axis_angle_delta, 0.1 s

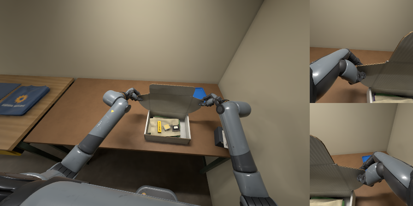R 627 -203 218, 19 62 -76, 97 -26 3, 0, tips 16 38 123, 24 50 125, 6 45 63, -13 42 57. L 614 179 213, 24 -60 -76, -93 -36 -1, 0, tips 16 -37 123, 24 -49 124, 6 -45 64, -13 -42 57. Base. Head 9 49. Camera 128 12 745, 65 10 -75, 15 -99 0

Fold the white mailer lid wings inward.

right position: -0.3 0.0 0.0; rotation: 0.01 0.00 -1.00 4.2; thumb: 0.3 1.8 -0.6; index: -0.2 -1.8 -0.9; middle: 0.0 0.0 0.0; ring: 0.0 -0.1 0.1
left position: -0.6 0.0 0.0; rotation: 0.02 -0.11 0.99 4.8; thumb: 0.3 -1.6 -0.6; index: -0.1 1.4 -0.7; middle: 0.0 0.0 0.0; ring: 0.0 0.1 0.1
base: 0.0 0.0 0.0
